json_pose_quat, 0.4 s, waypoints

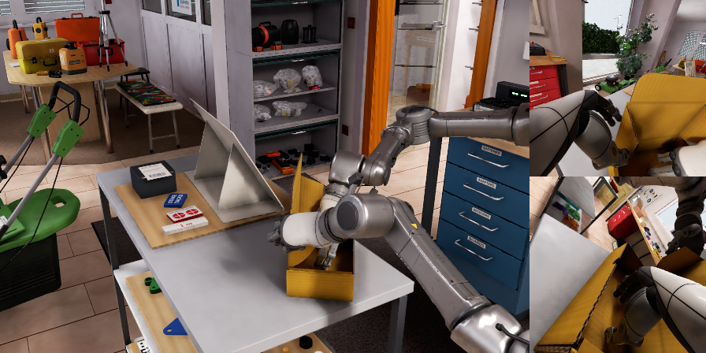R 675 -32 20, 32 3 -95, 4 100 5, 55, tips 13 16 134, 26 87 135, 7 85 135, -11 43 71. L 720 113 152, 3 -69 -72, -100 -4 0, 51, tips 13 -19 134, 26 -86 135, 6 -86 135, -11 -44 71. Base. Camera 664 1046 692, 13 -91 -39, -99 -13 -2
{"right": {"position": [0.675, -0.032, 0.020], "rotation": [0.162, 0.026, 0.986, 0.022], "gripper": 0.055, "thumb": [0.013, 0.016, 0.134], "index": [0.026, 0.087, 0.135], "middle": [0.007, 0.085, 0.135], "ring": [-0.011, 0.043, 0.071]}, "left": {"position": [0.720, 0.113, 0.152], "rotation": [0.260, 0.668, -0.642, 0.270], "gripper": 0.051, "thumb": [0.013, -0.019, 0.134], "index": [0.026, -0.086, 0.135], "middle": [0.006, -0.086, 0.135], "ring": [-0.011, -0.044, 0.071]}, "base": [0.000, 0.000, 0.000]}

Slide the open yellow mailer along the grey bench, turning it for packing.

{"right": {"position": [0.673, -0.033, 0.005], "rotation": [0.156, 0.021, 0.988, 0.005], "gripper": 0.060, "thumb": [0.013, 0.014, 0.134], "index": [0.032, 0.096, 0.136], "middle": [0.007, 0.086, 0.135], "ring": [-0.011, 0.044, 0.071]}, "left": {"position": [0.728, 0.150, 0.176], "rotation": [0.229, 0.681, -0.654, 0.237], "gripper": 0.052, "thumb": [0.013, -0.017, 0.134], "index": [0.026, -0.085, 0.135], "middle": [0.007, -0.086, 0.135]}}
